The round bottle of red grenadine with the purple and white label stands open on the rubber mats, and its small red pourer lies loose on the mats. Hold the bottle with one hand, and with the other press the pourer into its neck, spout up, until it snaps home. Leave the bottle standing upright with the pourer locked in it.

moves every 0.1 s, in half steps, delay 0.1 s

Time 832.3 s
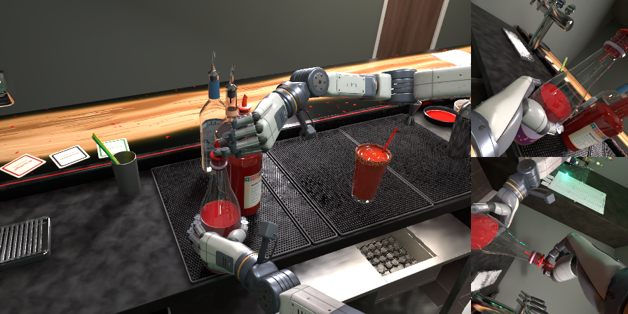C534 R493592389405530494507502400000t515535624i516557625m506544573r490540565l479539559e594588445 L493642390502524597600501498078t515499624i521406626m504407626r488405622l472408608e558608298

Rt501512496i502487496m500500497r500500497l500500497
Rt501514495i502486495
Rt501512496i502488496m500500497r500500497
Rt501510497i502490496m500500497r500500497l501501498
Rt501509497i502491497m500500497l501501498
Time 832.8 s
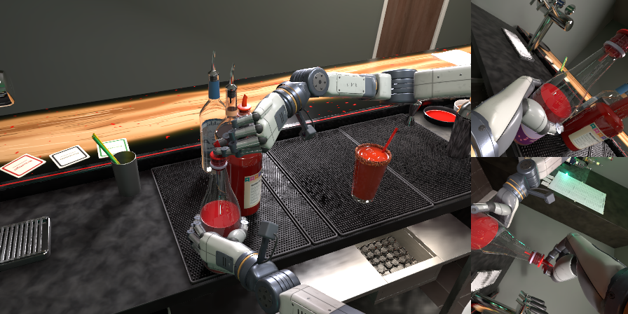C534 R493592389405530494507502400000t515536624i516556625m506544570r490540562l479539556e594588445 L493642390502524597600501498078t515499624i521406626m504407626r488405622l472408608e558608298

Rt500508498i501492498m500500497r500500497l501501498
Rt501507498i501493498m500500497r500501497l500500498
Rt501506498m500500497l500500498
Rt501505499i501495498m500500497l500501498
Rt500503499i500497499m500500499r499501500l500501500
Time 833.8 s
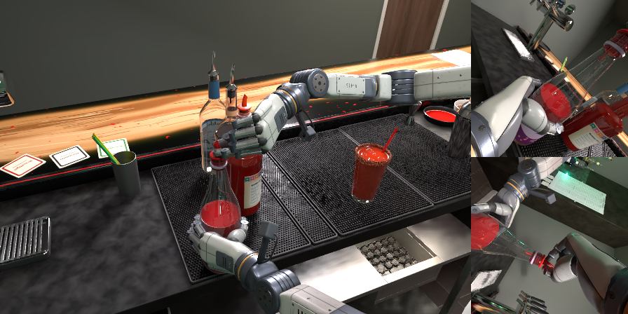C534 R493594389405530494507502400001t515535624i516557625m506544567r490541560l478540554e594589445 L493642390502524597600501498078t515499624i521406626m504407626r488405622l472408608e558608298

R500516500t502510497i502490496m500500497r500501498
R500520500r500501497l501501498
R498524501t503508498i501491497m500500497l500501498
R500528500t504509498i502490497m500501498r500501498
R501530502t504510497i502489496
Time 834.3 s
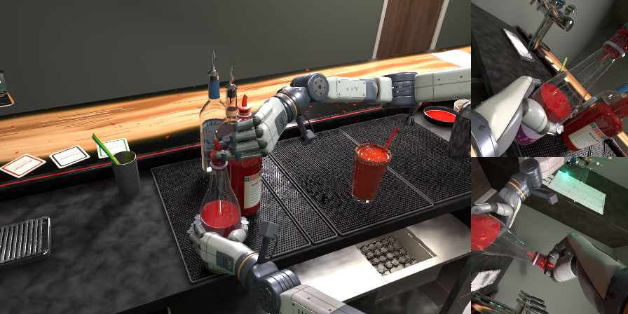C534 R493594389404528494507502400000t513536624i516557625m507544564r490543557l478542552e595590444 L493642390502524597600501498077t515499624i521405625m504407626r488405622l472408608e558608299

R500534503
R498538501t503509498i502490497m500500499
R497502500500500500500t503508498 L498502501500500500500
hold
R496504501
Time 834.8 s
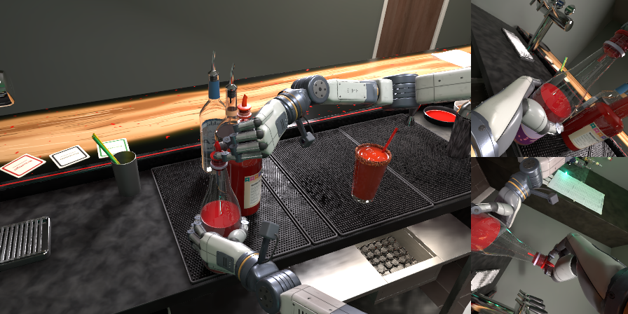C534 R493594389404527493507501400001t514535624i516557625m507545563r490543556l478542551e595591444 L493642390502524597600502498077t516498624i521405625m504407626r488405622l472408608e558608299

Rt501508497i501491497
Lt498476499r500504500l500506502
hold
Rt502509498
R498500501t502514496i502486495m500500501
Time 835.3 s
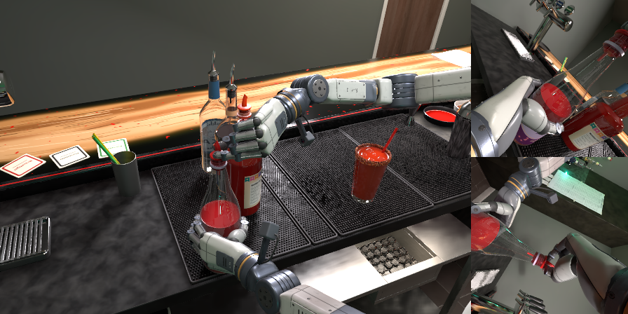C534 R492594389404527493507501400001t514535624i516557625m507545563r490543556l478542551e595591444 L493642390502524597600502498077t516498624i521405625m504407626r487405622l472408608e558608299

R498496501t502516495i503484494
R498494501t502517494i503483493
R500492500t502514495i503485494m500500499
R500492500 Lt497476499l501505502
hold
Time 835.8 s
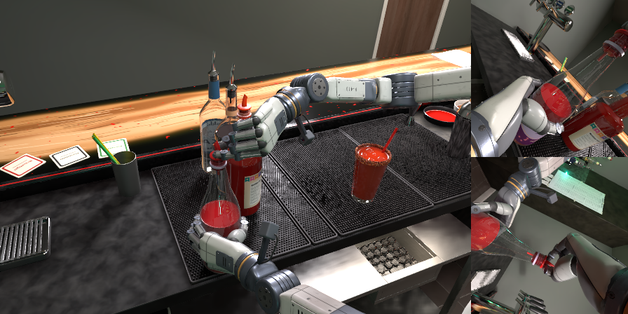C534 R492594389404527494507501400000t515536624i517557625m507545563r490543556l478542551e595590445 L493642390501524597600502498077t516499624i521405626m504407626r487405622l472408608e559608299

hold
hold
Rt499515495i501484494
R500494500
R500490500t499516494i502483493
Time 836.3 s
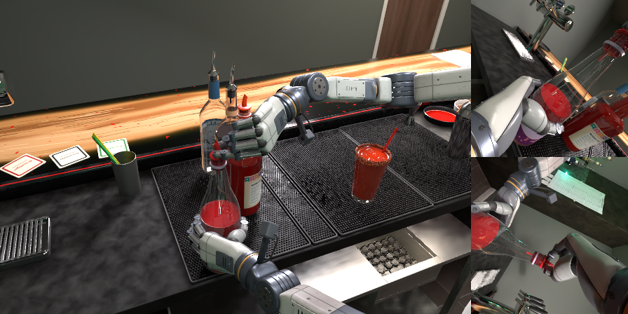C534 R492594389404527494507501400000t516536624i516556625m507545562r490543556l478542551e595590444 L492642390501525597600502498077t516499624i521406626m504407626r487405622l472408608e559608299

hold
hold
R503492500 Lt496475499i501504500r500504500l501504501
hold
R500500500500500500500t496516494i503483493
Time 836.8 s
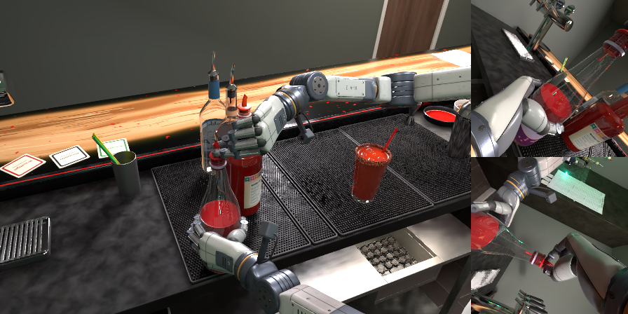C534 R492593389404527494507501400000t517536624i516556625m507545562r490543556l478542551e594590445 L492642390501525597600502498077t516499624i521406625m504407626r487405622l473408608e559608298

hold
hold
hold
Rt496514495i503484494 Lt496478500i500503501m500510499
Rt498506498i501493498 Lt498490500i500501500m500504499r500502500l500502501
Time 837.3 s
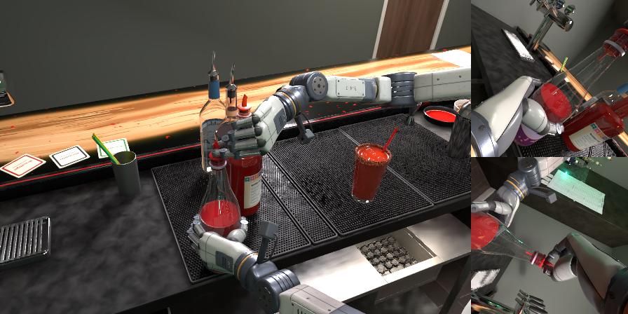C534 R492593389404527494507501400000t516536624i516556625m507545562r490543556l478542551e594590444 L492642390501525597600501498077t516499624i522406625m504407626r487405622l473408608e558608299

Rt500499500i500501500 Lt500501500i500499500m500499500r500499500l500499500
Rt500497500i499502500 Lt500502500i500498500m500497500r500497500l500497499
Rt500496500i499504500 Lt500504500i500496500m500496500r500496500l500496498
Rt499487500i499514500m500500502r500499502l500499501 Lt499511499i500492500m500487500r500490500l500492496
Rt499485500i499517499m500499507r500498506l501497503 Lt499512499i500493500m500489500r500491500l499489494
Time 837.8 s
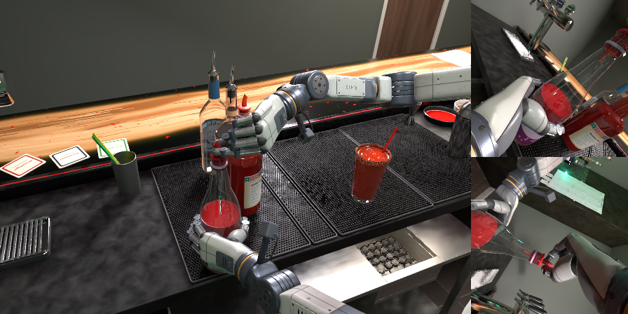C534 R492593389404527494507501400005t516532624i516560626m507545562r490543556l478542551e594590444 L493643390502525597600501498086t516503624i522402625m504403626r487401622l473406607e558608299

Rm500499505r500499504l500499503 Lt499508499i499495499l499490495
Ri500506500m500499508r500497504l501499505 Lt500502500i499497499l499494497
Rr500498504 L500498500t500499500l499497498
Rm499500505l501499504
hold
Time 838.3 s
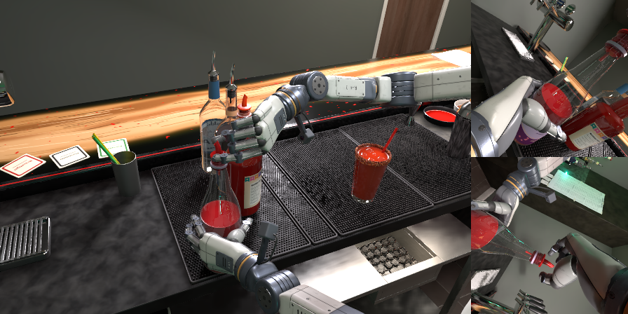C534 R492593389404527494507501400026t515518624i515575625m507544573r490539564l479539558e594590444 L493642390502524597600501498096t515512623i521394624m504393626r487394622l473398603e558608299

Rr500501501
Rm500500501r500501501l500500501
hold
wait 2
R503494500 L500500493
R507484500 L500496486
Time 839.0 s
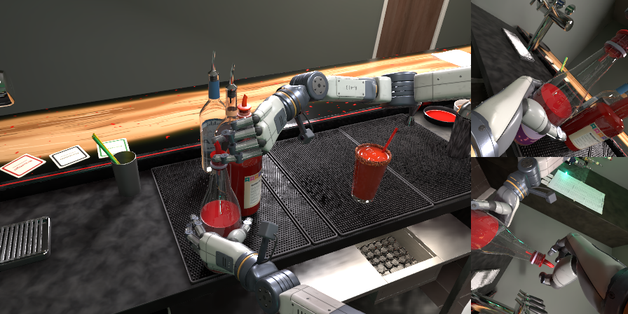C534 R492593389404527494507501400026t515518624i515575625m506543574r490540566l479539559e594590445 L492642389502524597600501498096t515513623i521394624m504393626r487394622l473399604e558607298

R516472501 L500492468
R523464501 L499488450
R530456501 L500480434
R536450502 L498474423
R538450502 L498470423
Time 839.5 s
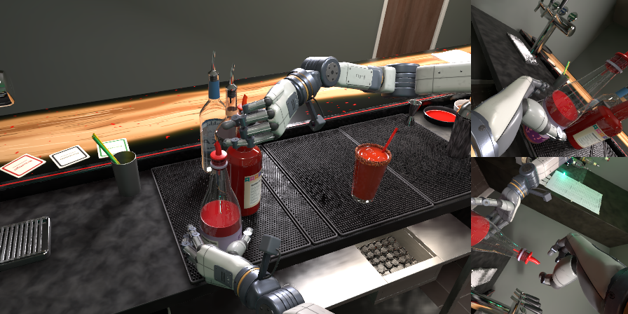C534 R499583390404527494507502400026t515518624i515575625m506544574r490540566l479539559e597585450 L492638375502525597600501498096t515513623i521394624m504393626r487394622l473399604e559601287

R538452502 L499466430
R531462503 L500472444
R520474501 L500480461
R510488500 L499490481
R503496500
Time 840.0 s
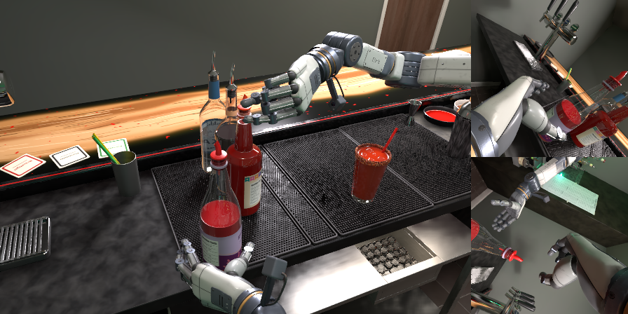C534 R506574390404527494507502400026t515518624i515575625m506544574r490540566l479539559e600581454 L492632362502524597600501498096t515513623i521394624m504393626r487394622l473399604e561592277

L500500500
hold
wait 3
R499504498 L497500500
hold
hold
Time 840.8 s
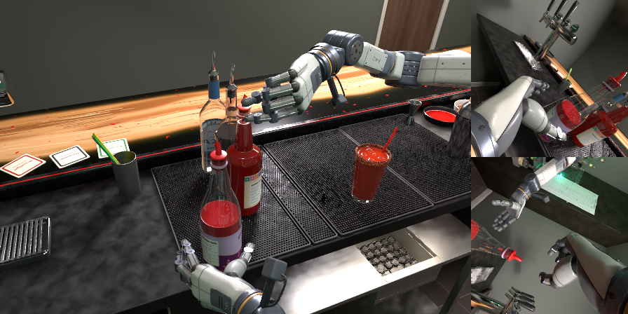C534 R506574390404527494507501400026t515518624i515575625m506544574r490540566l479539559e600582454 L492632362502524597600501498096t515513623i521394624m504393626r487394622l473398604e560592277

hold
hold
hold
hold
hold
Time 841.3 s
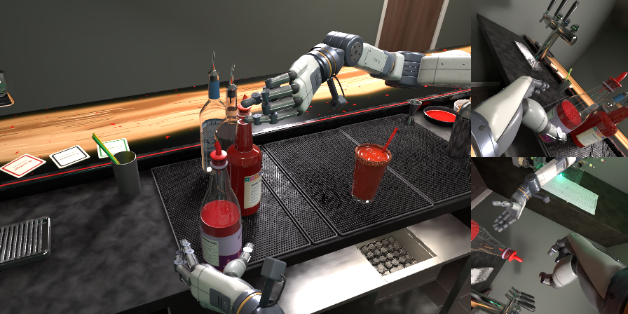C534 R506574390404527494507501400026t515518624i515575625m506543574r490540566l479539559e600582454 L492632362502524597600501498096t515513623i521394624m504393626r487394622l473398604e560592277

hold
hold
hold
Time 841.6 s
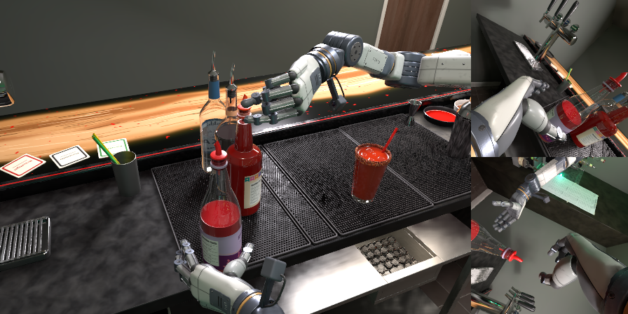C534 R506574390404527494507501400026t515518624i515575625m506544574r490540566l479539559e600582454 L492632362502524597600501498096t515513623i521394624m504393626r487394622l473398604e560592277

hold
hold
hold
hold
hold
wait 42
done
